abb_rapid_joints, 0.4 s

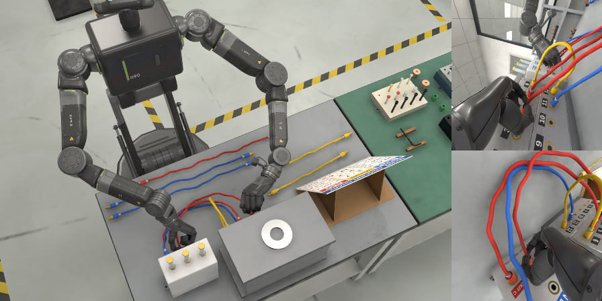R joints 69 23 -83 68 54 -47 -63, 656 -114 59, 71 -35 -61, -1 87 -50, 0, tips 18 36 107, 19 53 108, 7 45 63, -10 42 56, -22 41 51. L joints 60 39 -74 64 -10 31 39, 652 148 131, 71 -40 -58, -1 82 -57, 0, tips 19 -36 106, 19 -53 109, 7 -45 62, -10 -41 56, -22 -42 51. Torso joints 341. Base. Camera 1212 -183 1745, -45 19 -87, 41 91 -1
T_ROB_R: MoveAbsJ [69.3,22.7,-82.6,68.0,54.0,-47.4,-62.9], vmax, fine, tool0;
T_ROB_R: g_MoveTo 0.0;
T_ROB_R: Set_thumb [18.1,36.1,106.7];
T_ROB_R: Set_index [18.8,53.4,108.3];
T_ROB_R: Set_middle [6.7,44.6,63.0];
T_ROB_R: Set_ring [-10.3,41.8,56.5];
T_ROB_R: Set_little [-21.7,41.4,51.2];
T_ROB_L: MoveAbsJ [60.2,39.5,-73.8,64.1,-9.8,31.4,38.9], vmax, fine, tool0;
T_ROB_L: g_MoveTo 0.0;
T_ROB_L: Set_thumb [18.7,-35.7,106.3];
T_ROB_L: Set_index [18.9,-53.4,108.6];
T_ROB_L: Set_middle [6.8,-44.6,62.4];
T_ROB_L: Set_ring [-9.6,-41.4,56.4];
T_ROB_L: Set_little [-21.9,-41.7,51.1];
Set_torso [341.5];
Set_base [0.0,0.0,0.0];

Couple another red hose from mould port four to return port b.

T_ROB_R: MoveAbsJ [70.0,22.8,-82.9,69.2,53.9,-48.3,-61.8], vmax, fine, tool0;
T_ROB_R: g_MoveTo 13.2;
T_ROB_R: Set_thumb [17.2,26.4,107.9];
T_ROB_R: Set_index [16.8,66.3,107.4];
T_ROB_R: Set_middle [5.7,43.5,73.2];
T_ROB_R: Set_ring [-10.2,40.6,64.7];
T_ROB_R: Set_little [-21.8,40.3,56.3];
T_ROB_L: MoveAbsJ [60.5,40.7,-74.0,65.6,-9.8,31.1,39.6], vmax, fine, tool0;
T_ROB_L: g_MoveTo 13.3;
T_ROB_L: Set_thumb [17.4,-26.6,107.0];
T_ROB_L: Set_index [17.8,-66.2,107.8];
T_ROB_L: Set_middle [5.8,-43.9,72.4];
T_ROB_L: Set_ring [-9.6,-40.4,62.4];
T_ROB_L: Set_little [-21.9,-40.4,56.3];
Set_base [-0.4,0.0,0.0];
